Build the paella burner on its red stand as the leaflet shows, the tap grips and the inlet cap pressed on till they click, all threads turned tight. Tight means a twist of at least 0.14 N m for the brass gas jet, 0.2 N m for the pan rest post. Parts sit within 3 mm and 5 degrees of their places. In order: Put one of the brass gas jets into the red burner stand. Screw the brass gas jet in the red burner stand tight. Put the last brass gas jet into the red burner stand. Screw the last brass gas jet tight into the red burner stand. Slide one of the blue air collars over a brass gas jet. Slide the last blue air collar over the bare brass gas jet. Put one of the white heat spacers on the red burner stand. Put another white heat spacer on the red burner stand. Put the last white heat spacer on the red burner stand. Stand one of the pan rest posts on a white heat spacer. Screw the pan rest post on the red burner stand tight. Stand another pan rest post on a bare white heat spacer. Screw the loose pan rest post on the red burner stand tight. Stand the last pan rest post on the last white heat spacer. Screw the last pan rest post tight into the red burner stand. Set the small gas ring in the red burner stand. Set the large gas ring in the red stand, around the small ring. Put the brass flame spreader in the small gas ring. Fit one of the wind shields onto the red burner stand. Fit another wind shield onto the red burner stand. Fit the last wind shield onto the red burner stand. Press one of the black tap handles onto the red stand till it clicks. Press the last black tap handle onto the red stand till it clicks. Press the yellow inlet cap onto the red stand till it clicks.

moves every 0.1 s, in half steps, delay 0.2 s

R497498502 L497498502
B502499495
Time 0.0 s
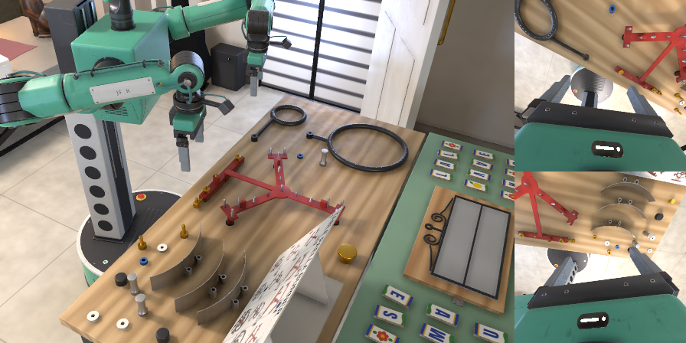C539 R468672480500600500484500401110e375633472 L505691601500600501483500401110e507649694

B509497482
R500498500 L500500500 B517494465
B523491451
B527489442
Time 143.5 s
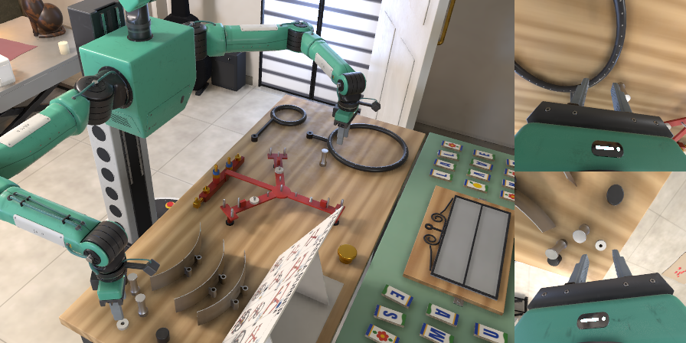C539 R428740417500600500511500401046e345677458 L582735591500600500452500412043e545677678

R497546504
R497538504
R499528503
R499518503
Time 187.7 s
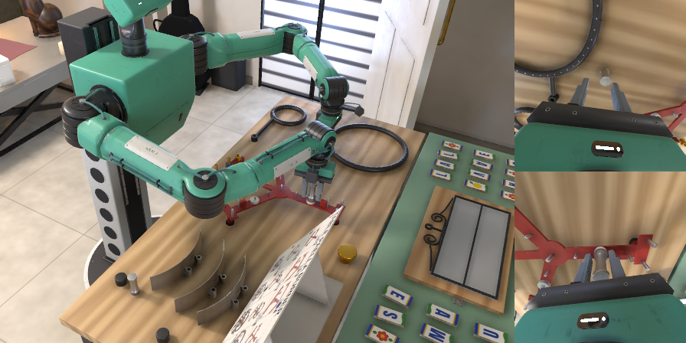C539 R549739519500600500597500475032e474689465 L567736583500600500452500412043e538676673

R499498498500394500500
R497498499501392502500
R496498497501394502500e504492503
R497498499501394502500
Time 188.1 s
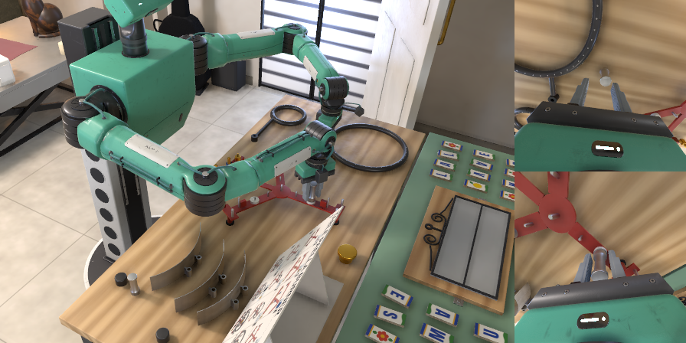C539 R549739519500600500584500554032e474687465 L567736583500600500452500412043e538677673

R497498499500400500500
R497498499500422500500
R497498499500450500500
R497498499500476500500
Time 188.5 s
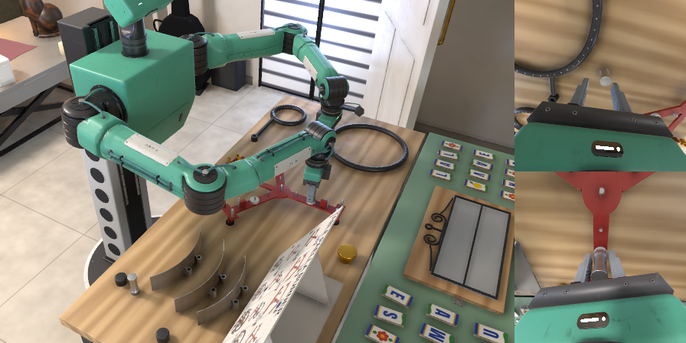C539 R549739519500600500520500598032e474685465 L567736583500600500452500412043e538677673

R497498499500492500500
hold
R498496501500500500485
hold
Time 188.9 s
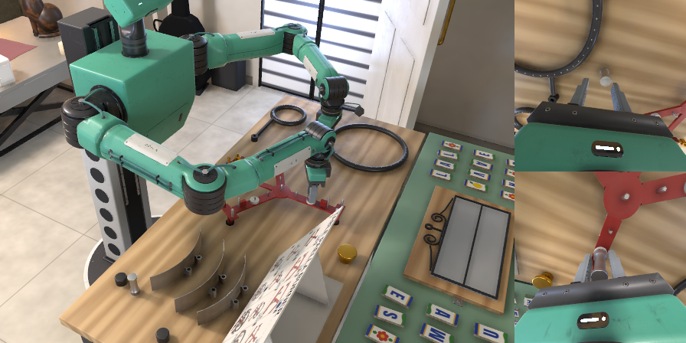C539 R549739519500600500496500600032e474685465 L567736583500600500452500412043e538677673

hold
R497498499
R497498499497512499500e502496504
R497498499497550499490
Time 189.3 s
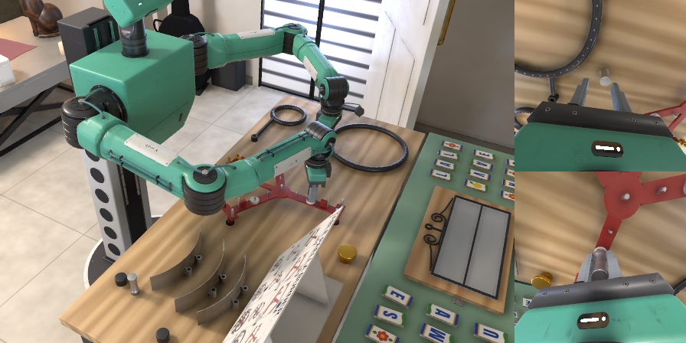C539 R549739519500600501496499600024e474685465 L567736583500600500452500412043e538677673

R497498499497588499500e503500505
R497498499496604497500
R497498499496608497500
R497498499496608497500
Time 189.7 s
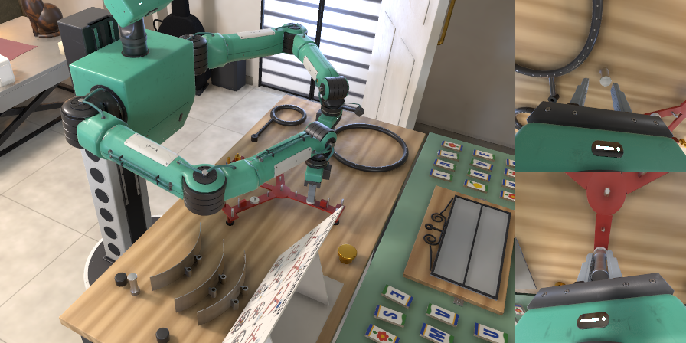C539 R549739519499600501541499591024e474686465 L567736583500600500452500412043e538677673

R497498499496606497500e504504507
R497498499497606499500
R497498499499606498500
R497498499499606498500e504508507
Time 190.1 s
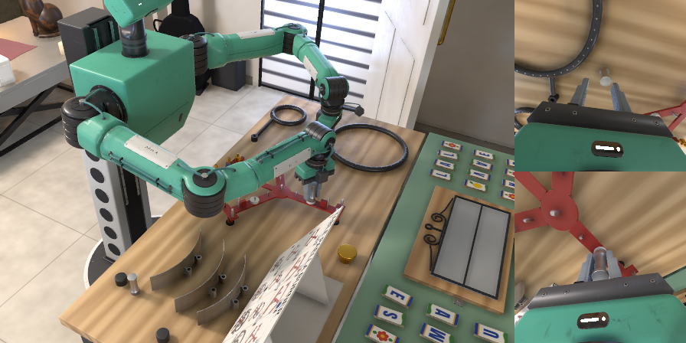C539 R549739519500600500591500541024e474687465 L567735583500600500452500412043e538676673

R497498499499608498500
R497498499501608497500
R496498500501606497500e503510505
R496498500500606496500
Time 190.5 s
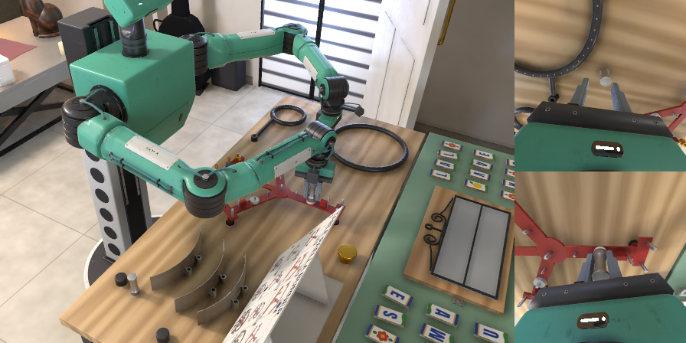C539 R549739519499600499592500461024e474689466 L567736583500600500452500412043e538677673

R496498500498606496500
R496498500498606496500
R496498500498606496500e500512504
R496496502498606496500
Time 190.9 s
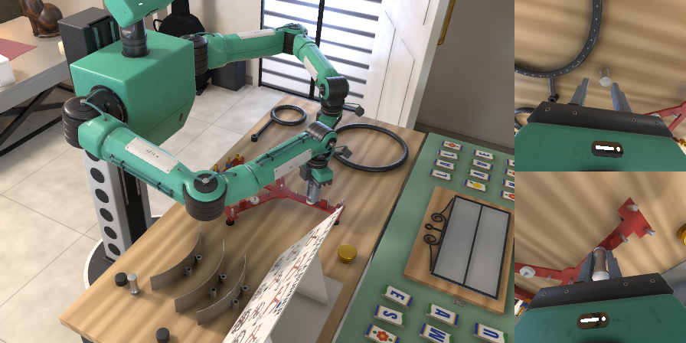C539 R549739519499600500535501406024e474692466 L567736583500600500452500412043e538677673

R496496502496608497500
R496496502496606497500e502510508
R496496502496606497500
R496496502496606497500
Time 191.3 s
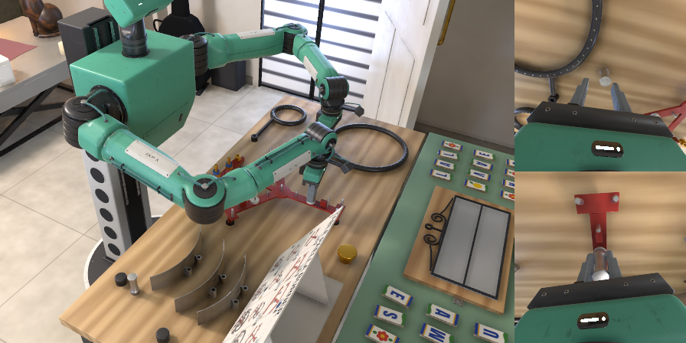C539 R549739519499600501454501411024e474695467 L567736583500600500452500412043e538677673

R496496502497606499500
R496496502497606499500e504510512
R496496502499606498500
R497496504499606498500
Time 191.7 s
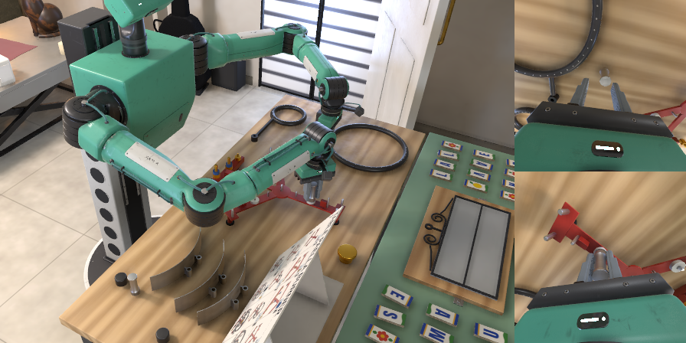C539 R549739519500600500404500472024e473699468 L567736583500600500452500412043e538677673

R497496504501600497500
R497496504501574497500e500512509
R497496504501548497500
R497496504501524497500
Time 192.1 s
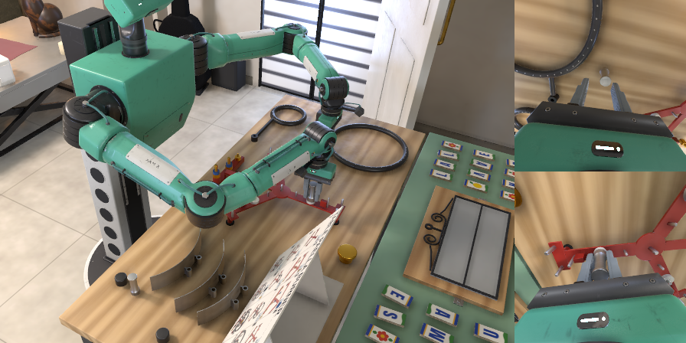C539 R549739519499600499413499550024e473703470 L567736583500600500452500412043e538677673

hold
hold
R497496504501498497510
R497496504501498497508
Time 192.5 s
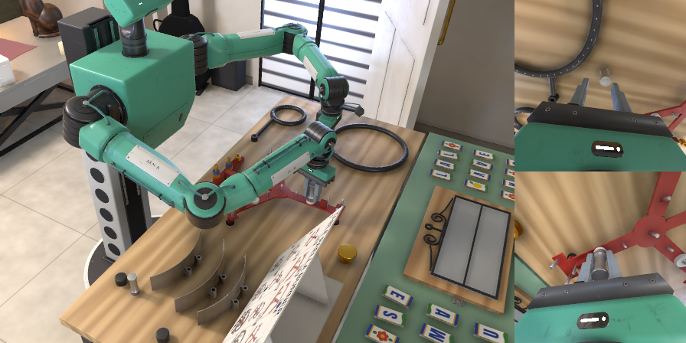C539 R549739519499600500427499568024e473704470 L567736583500600500452500412043e538676673

hold
hold
R499500498500488500500
R499498498500450500500
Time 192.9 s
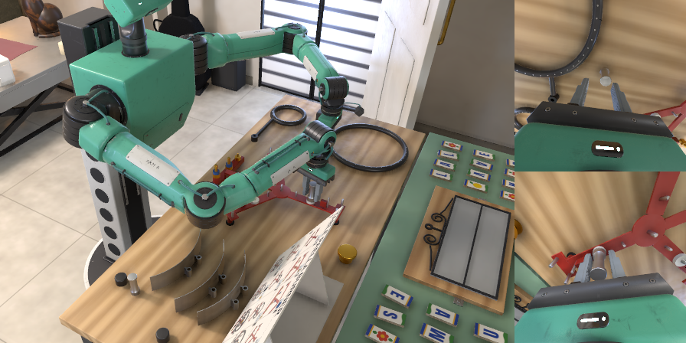C539 R549739519500600500427500568032e473704470 L567736583500600500452500412043e538676673

R497498499500412500500
R495498498501396502500e501478490
R496496497499394503500
R499496498501394502500
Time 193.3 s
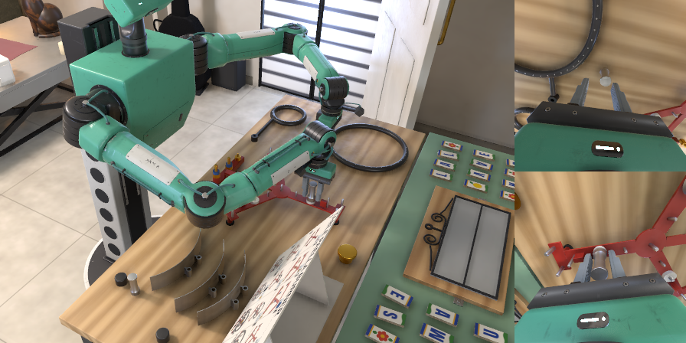C539 R549739519500600500407500537032e473702469 L567736583500600500452500412043e538676673

R497498499501394502500
R497498499501394502500e503482496
R497498499501392502500
R499498498501392502500
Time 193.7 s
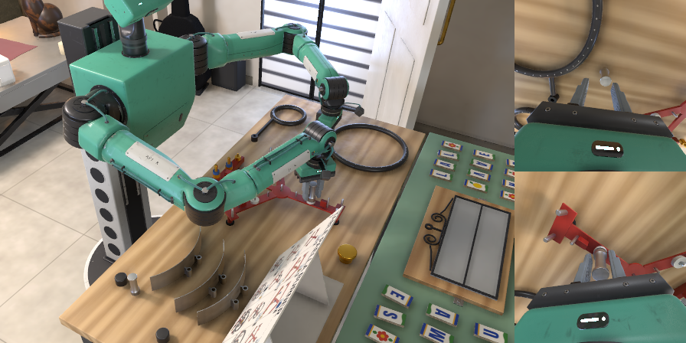C539 R549739519500600500414500449032e474697467 L567736583500600500452500412043e538677673

R497498499501394502500e504482498
R497498499501394502500
R497498499500392500500
R497498499500394500500
